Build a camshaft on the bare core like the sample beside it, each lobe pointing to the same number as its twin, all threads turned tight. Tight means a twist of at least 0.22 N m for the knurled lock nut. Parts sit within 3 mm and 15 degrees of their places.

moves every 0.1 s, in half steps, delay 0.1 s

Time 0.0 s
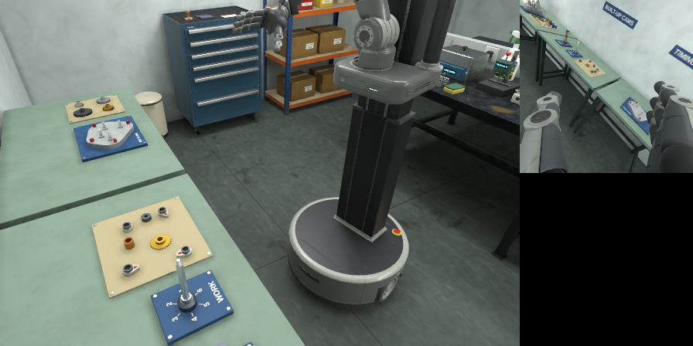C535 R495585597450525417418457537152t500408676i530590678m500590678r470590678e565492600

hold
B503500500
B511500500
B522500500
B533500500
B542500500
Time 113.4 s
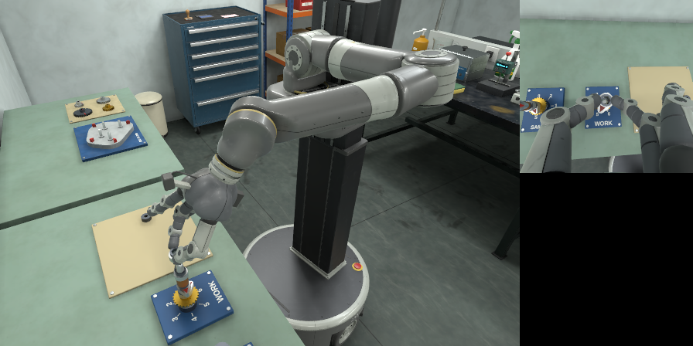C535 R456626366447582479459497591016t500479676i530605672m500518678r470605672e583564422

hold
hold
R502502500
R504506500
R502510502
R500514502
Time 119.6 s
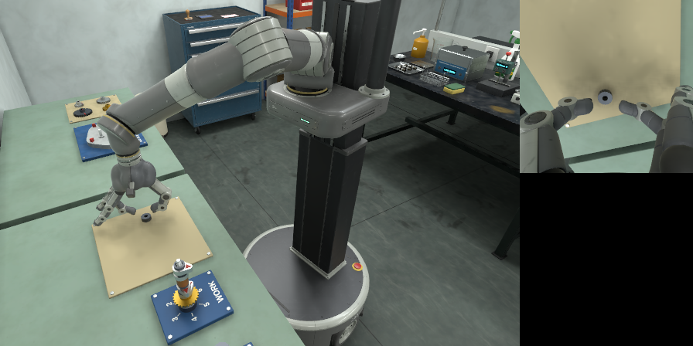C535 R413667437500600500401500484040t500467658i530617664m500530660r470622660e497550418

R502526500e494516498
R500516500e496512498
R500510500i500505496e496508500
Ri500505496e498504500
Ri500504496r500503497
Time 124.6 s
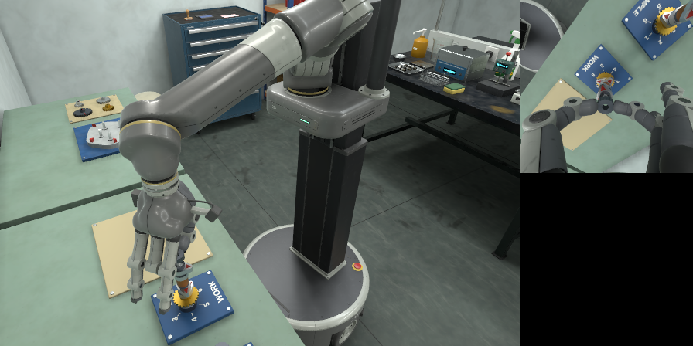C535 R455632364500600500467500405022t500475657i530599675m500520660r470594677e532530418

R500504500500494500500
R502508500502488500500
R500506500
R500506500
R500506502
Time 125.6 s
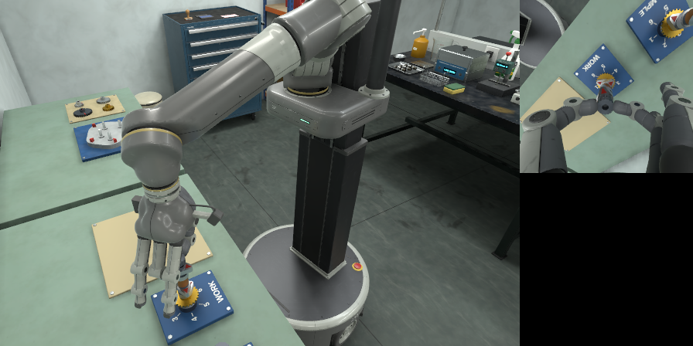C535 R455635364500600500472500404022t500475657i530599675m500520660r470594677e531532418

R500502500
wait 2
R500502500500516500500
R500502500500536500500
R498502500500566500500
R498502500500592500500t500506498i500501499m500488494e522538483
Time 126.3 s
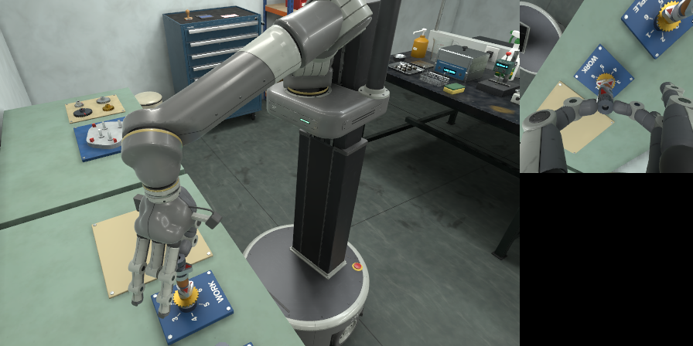C535 R455635365500600500454500411022t500475657i530599675m500520660r470594677e533534416

R498502502500604500500
R500502502500606500500e524544483
R500502502500606500500i500498501
R500502502500606500500e520548485
R500502502500606500500
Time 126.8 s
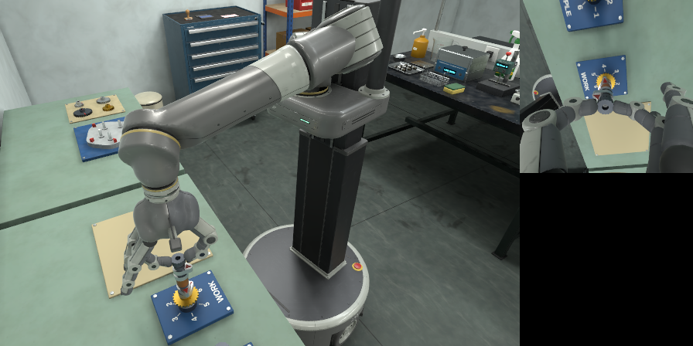C535 R455635365500600500402500479022t500475657i530600674m500520659r470594677e538543413

R500502502500606500500
R502502502500606500500e516550488
R502502502500606500500
R502502500500606500500
R502502500500606500500e508552492
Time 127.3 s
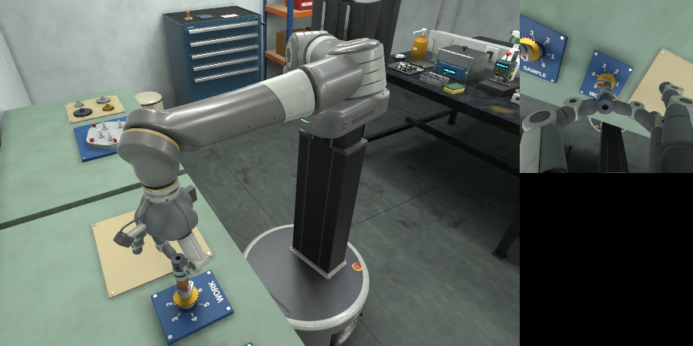C535 R455635365500600500438500578022t500475657i530598676m500520659r470594677e543558409

R502502500500606500500
R502502500500606500500
R502502500500606500500e502550496
R502502498500606500500
R502502498500606500500
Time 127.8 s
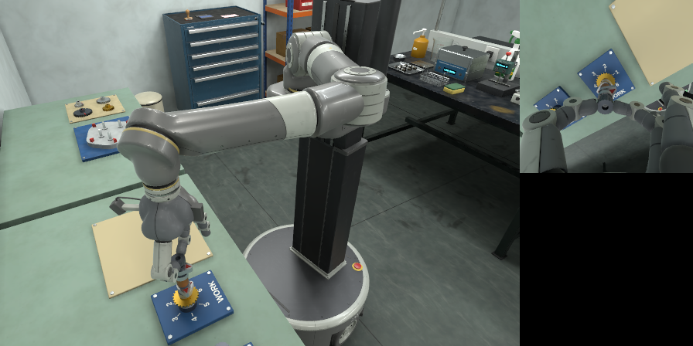C535 R455636365500600500533500594022t500474657i530598676m500520659r470594677e544572408

R502502498500602500500
R502502498500588500500e494550500
R502502498500568498500t500505498m500491496
R500502498500536498500t500502500m500497499
R500502500500510500500t500499500m500501500
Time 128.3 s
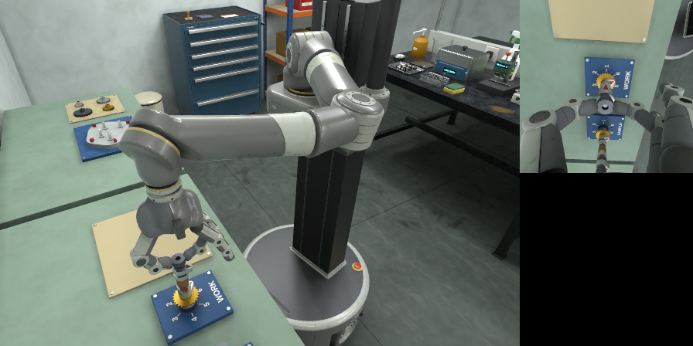C535 R456636365500600500590500544022t500474657i530598676m500520659r470594677e543581408

Rt500498500m500502500
Rt500496500m500503500
hold
R500500500
Rt500501500i500510494m500502500r500511494
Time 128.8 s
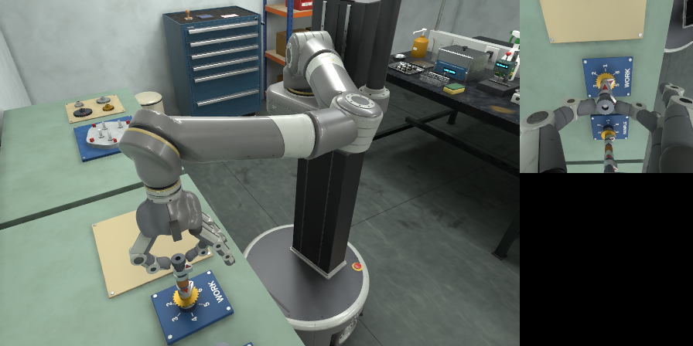C535 R456636365500600500592500540030t500471658i530598676m500524660r470594677e543582408

R500498500500498500500t500498500i500516490m500505500r500519490
R500498500500488500500i500516490m500505500r500520488
R500500500500470500500i500516489m500504500r500516489
R498500502500440500500i500512491r500507495
R498500502500412500500i500509493r500507495e504462498
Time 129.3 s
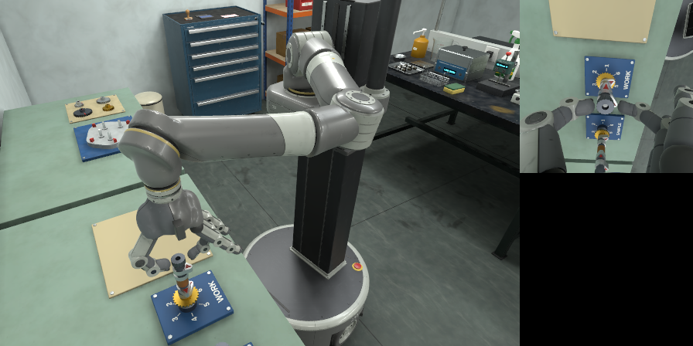C535 R456636365500600500579500562036t500469657i530620661m500529660r470615665e544578408

R500498502500400500500
R500498500500400500500r500505495e504454502
R500498500500400500500i500501499r500505496
R498500500500398500500i500501499e496460502
R498500500500400500500r500503497
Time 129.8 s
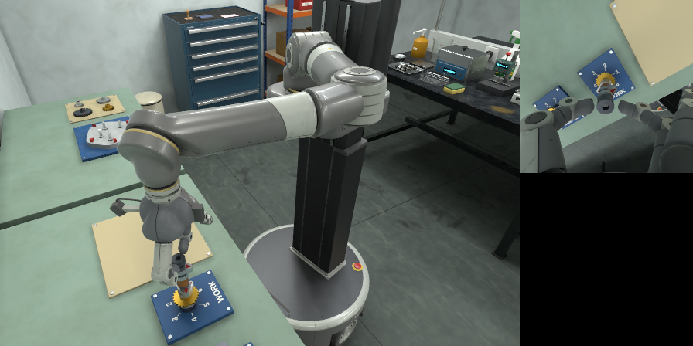C535 R455636365501600500493500600037t500469657i530624658m500529660r470620661e544565408

R498500500500400500500r500505496
R500498500500400500500e492454506
R498498500500400500500
R498500500498400500500r500504496e490458508
R500498500498398500500
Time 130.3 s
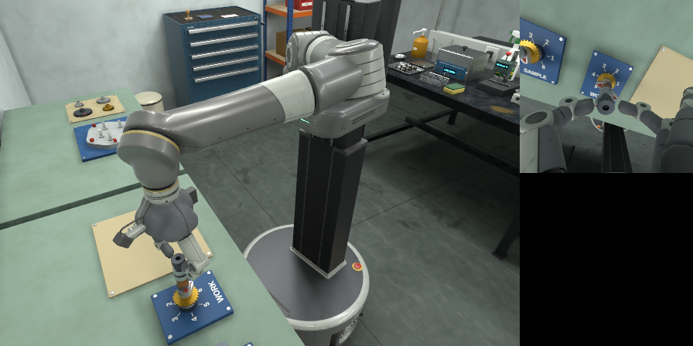C535 R455636365501600500414500551037t500469657i530625657m500529660r470622659e541553410

R500498500500400500500r500503497
R500498498500400500500r500504496e486460512
R500500500500400500500
R500500500500400500500
R500498500500398500500e480462513
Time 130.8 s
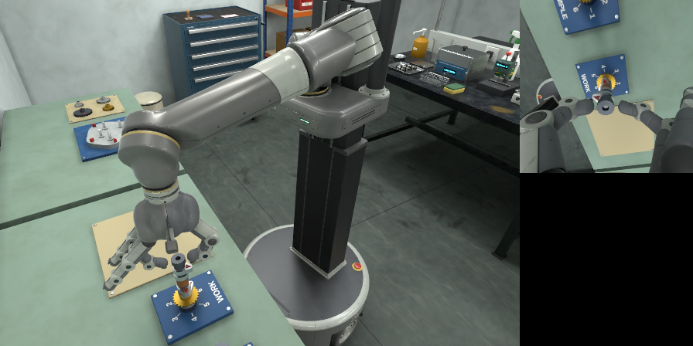C535 R455636365501600500410501457037t500469657i530625657m500529660r470622660e536540414

R500500500500400500500
R502500498500400500500
R502498500500398500500e478464515
R502498502500400500500
R502500500500400500500e474470517
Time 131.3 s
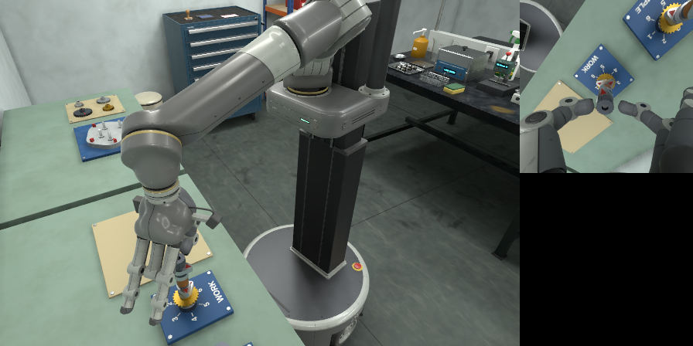C535 R455636365500600500485500401037t500469657i530625657m500529660r470622660e530530418

R500500500500400500500
R500500500500400500500e472474517
R502498500500400498500
R502500502500400498500e470476517
R500500502498400500500
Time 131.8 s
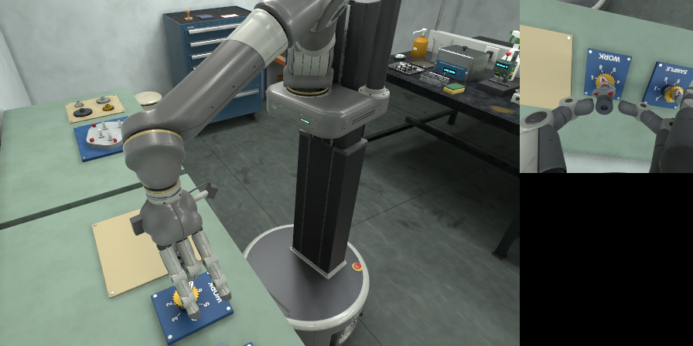C535 R456636364500600500574500432037t500469657i530625657m500529660r470622660e521523423

R500500502500402500500r500503497
R500498500500422500500t500502500i500498501m500497499r500502498e478488513
R500500500500448500500i500499500m500498500r500503497
R502500500500474500500t500503500i500499501m500496499r500503497
Rt500501501i500502499m500500501r500504496
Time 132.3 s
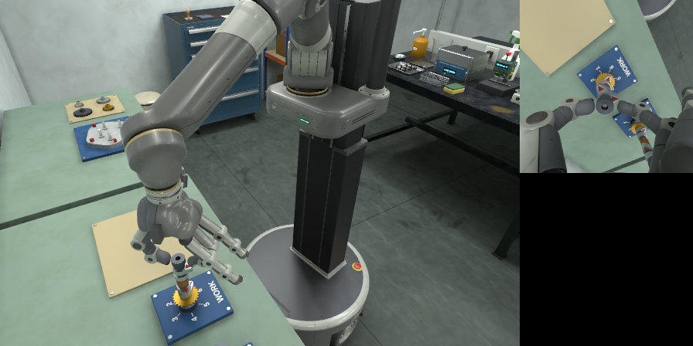C535 R456636365500600500599500489033t500470657i530623658m500527659r470620661e516519427

Rt500502499i500499501m500497499r500503497
Rt500500501i500500499m500501501
Rt500503500i500500499m500496500r500505496
Rt500504501m500496501
Rt500505500m500495500
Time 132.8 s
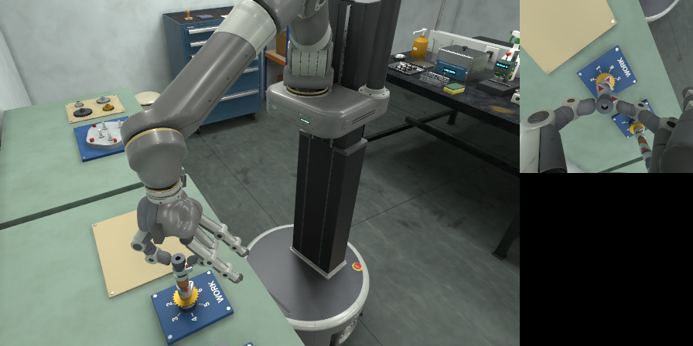C535 R456636365500600500599500489030t500472658i530624657m500525660r470620661e516519427

Rt500499500i500501500m500495500
Rm500495500
Rt500501499m500498499
Rt500505498i500493506m500495497r500498501
Rt500509496i500493506m500491495r500494505
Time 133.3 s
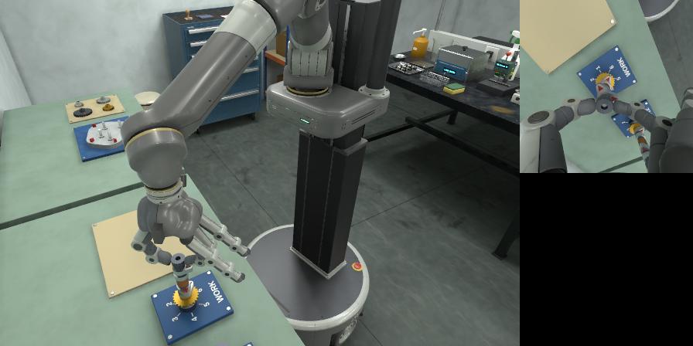C535 R456636365500600500599500489024t500473658i530624658m500520660r470622659e516519427

R498500502500502500500i500493506r500491507
R500500500500516500500t500508497i500492506m500489495r500493505
R500500500500536500500i500492506r500495503
R500500500500566500500i500492506r500498501e522512487
R500500500500594500500i500492505
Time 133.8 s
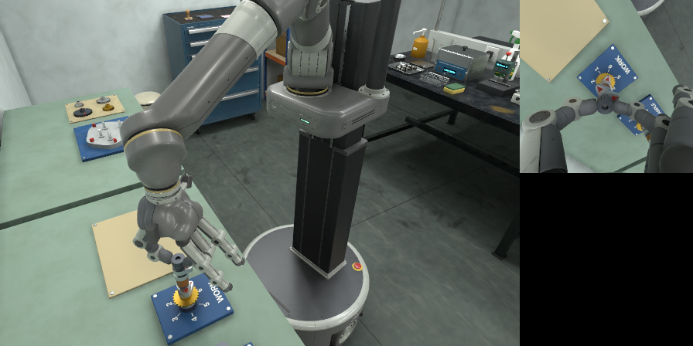C535 R456636365500600500592500461022t500474658i530612667m500520659r470605672e518521425

R500500500500606500500i500492505e535524479
R500500500500608500500i500493504r500504497
R500500500500606500500i500492504
R500500500500606500500e535532479
R500500500502608500500i500494503
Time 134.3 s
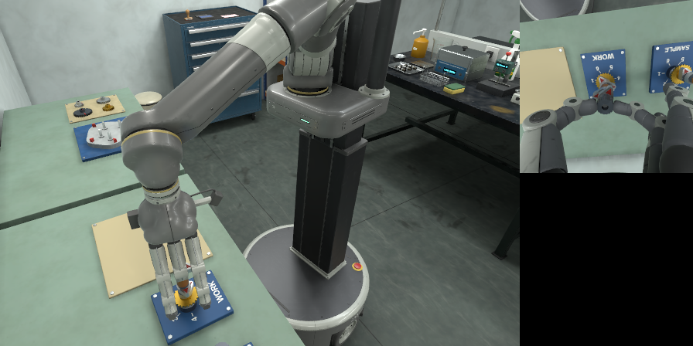C535 R455636364501600500524500403022t500474658i530601673m500520659r470602674e525526421

R500500500502606500500i500494502
R500500500500606500500e530536483
R500500500500608502500
R500500500500608502500
R500500500500606500500e524540485
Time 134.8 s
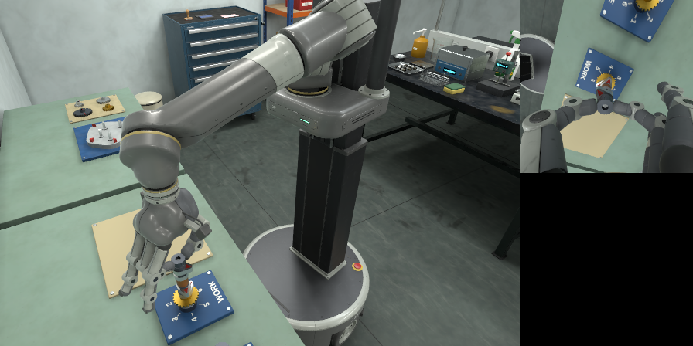C535 R455636365500600500422500438022t500474658i530594676m500520659r470602674e535538415

R500500500500606500500
R500500500500606500500e522548485
R500500500500606500500
R500500500500608500500
R500500500500608500500e512548488
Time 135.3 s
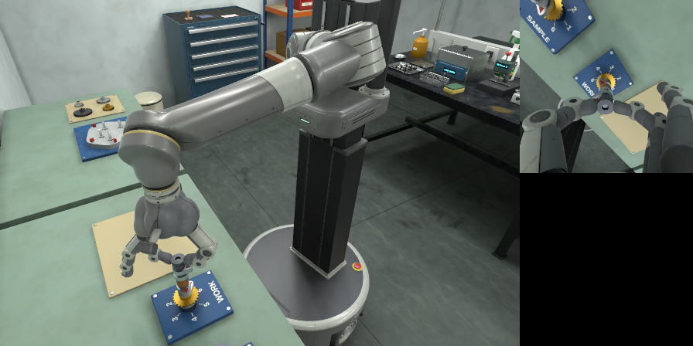C535 R455636365500600500403500525022t500475658i530594676m500520660r470602674e540548411

R500500500500606500500
R500500500500606500500e512548492
R500500500500608500500
R500500500500608498500e504550494
R500500500500606498500
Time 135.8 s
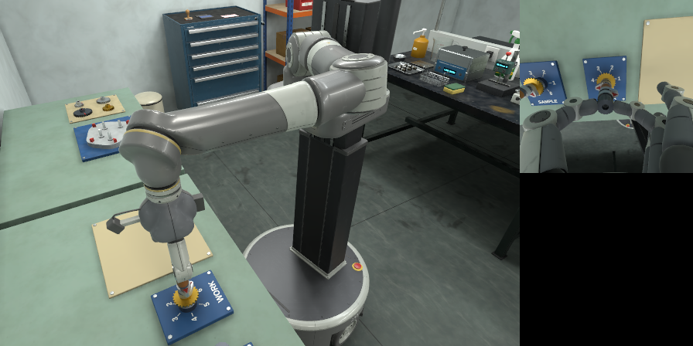C535 R455636365500600500482500598022t500475658i530594676m500520660r470602674e544564409

R500500500502606500500
R500500500502608500500e500550498
R500500500500608500500
R498500500500604500500e494550500
R498500500500588500500
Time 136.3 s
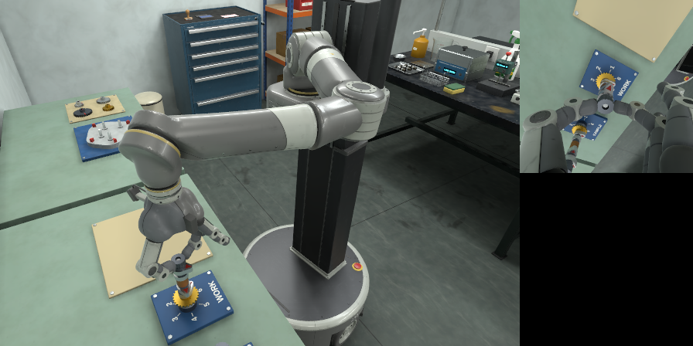C535 R456636365500600500574500567022t500475658i530594676m500520660r470602674e544578408

R500500500500568500500t500505498m500491496r500505497
R500500500500538500500t500502499m500497499r500502499
Rt500499500m500501500r500501500
Rt500498500m500502500r500499500
Rt500497500m500503500
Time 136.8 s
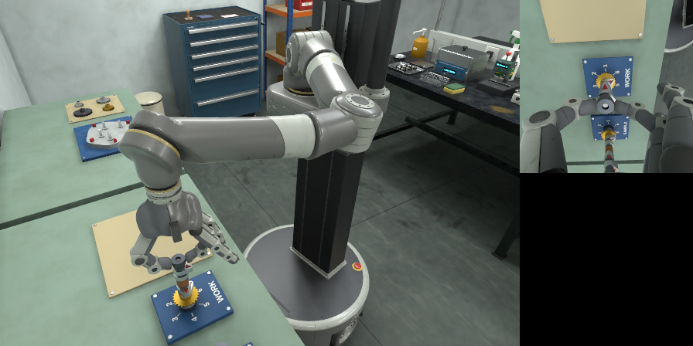C535 R456636365500600500592500540025t500474658i530594676m500522660r470602674e543582408

Rt500497500m500503500
Rt500497500i500506498m500503500r500505497
Rt500499500i500512494r500510494
R498500502500498500500t500498500i500516491m500504500r500514491
R498500502500488500500t500498500i500516490m500504500r500514490
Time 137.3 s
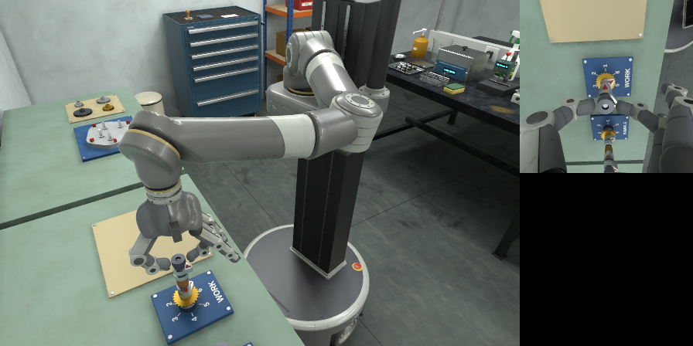C535 R456636365500600500591500541032t500471658i530604671m500526660r470611669e543581408

R500500502500472500500i500514491
R500500500500440500500i500511493m500502500r500506495
R500500500500412500500t500499500i500509493r500505495e502464498
R500498500500400500500i500506495r500505496
R498498502500398500500i500503497r500505496e500458500
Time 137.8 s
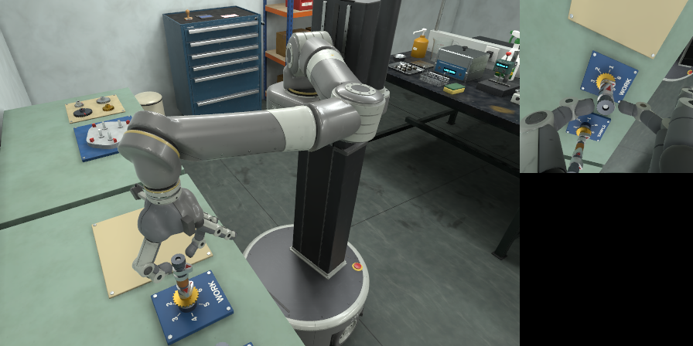C535 R455636365500600500550500587037t500469658i530621661m500529660r470619662e544573408

R498498502500398500500i500503497
R498500500500400500500i500505496r500504496
R500500500500400500500e496454504
R500498500500400500500
R500498500500400500500e494458506
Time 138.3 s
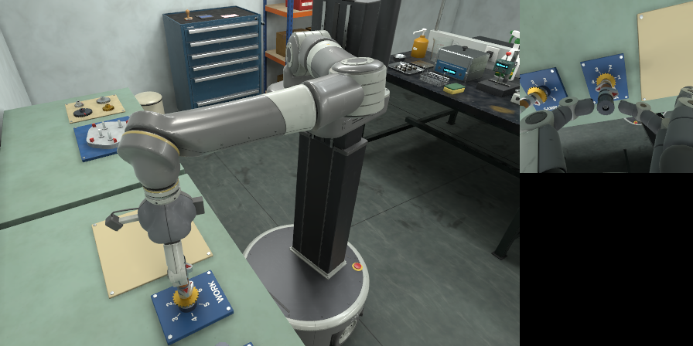C535 R455636365500600500456500590037t500469658i530623659m500529660r470624657e543560409

R498498500500400500500
R498500500500400500500
R498500500500400500500e488456510
R500498500500398500500
R502498498500398500500e486460510
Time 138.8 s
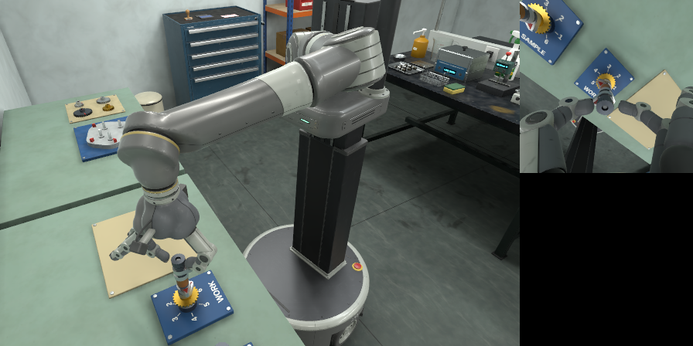C535 R455636365500600500401500514037t500469658i530623658m500529660r470624657e540548411

R500498500500400500500
R500502500500400500500e482462512
R500500500500400500500
R500498500500400500500e476464513
R500498500500400498500
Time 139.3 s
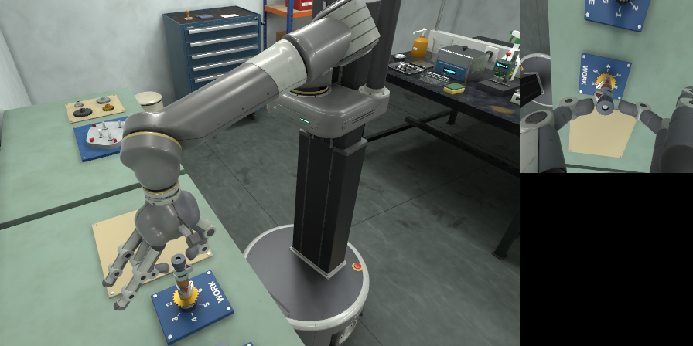C535 R455636365500600500426500433037t500469658i530623658m500529660r470624657e535539414

R502500500500400500500e476466515
R502498500498400500500
R502500500500400500500e474468517
R500498500500398500500
R500500500500400500500e472474517
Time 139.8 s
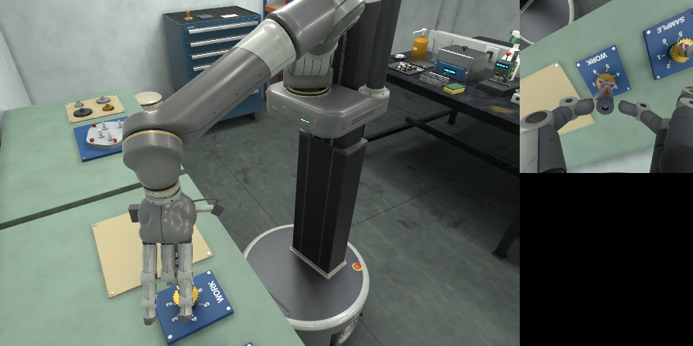C535 R455636365500600500514500401037t500469658i530623658m500529660r470624657e528529419

R502498500500400500500
R502500502500400500500e472478517
R500500502500400500500
R500500502500404500500i500501499
R500498500500424500500t500502500m500496499r500499501e478486513
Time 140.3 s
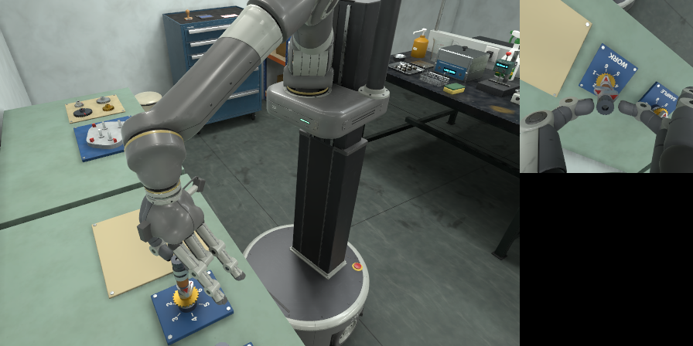C535 R456636365500600500593500464037t500469658i530623658m500529660r470624657e518520426

R500500500500448500500m500498500r500501500
R502500500500472498500t500503499i500501499m500496498r500499501
Rt500499500i500502498m500499500r500500499
Rt500501500i500503497m500500501
Rt500500501m500501501r500503497
